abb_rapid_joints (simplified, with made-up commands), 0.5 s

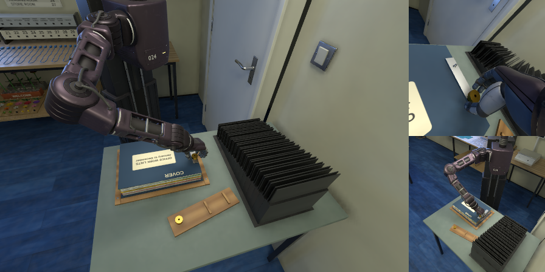R joints 80 52 -120 104 104 -24 -45, 414 -130 83, 0 0 -100, 21 98 0, 30, tips 15 19 104, 19 61 105, 3 63 105, -10 60 102, -23 60 91. Torso joints 737. Base. Camera 703 -518 660, -39 61 -70, 81 59 6
MoveAbsJ [80.1,52.5,-119.5,103.7,104.0,-23.6,-45.1], v10, fine, tool0;
g_MoveTo 29.9;
Set_thumb [15.3,19.2,104.2];
Set_index [18.7,60.8,104.9];
Set_middle [3.0,62.5,105.0];
Set_ring [-10.5,59.7,102.3];
Set_little [-23.4,60.5,91.5];
Set_torso [737.3];
Set_base [0.0,0.0,0.0];

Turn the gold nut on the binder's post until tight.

MoveAbsJ [74.7,50.4,-110.1,96.3,116.2,-39.0,-71.5], v80, fine, tool0;
g_MoveTo 29.2;
Set_thumb [12.8,18.2,104.6];
Set_index [17.7,59.8,104.9];
Set_middle [3.0,60.6,104.7];
Set_ring [-10.5,60.3,102.3];
Set_little [-23.4,62.6,91.5];
Set_base [-0.1,0.0,0.0];
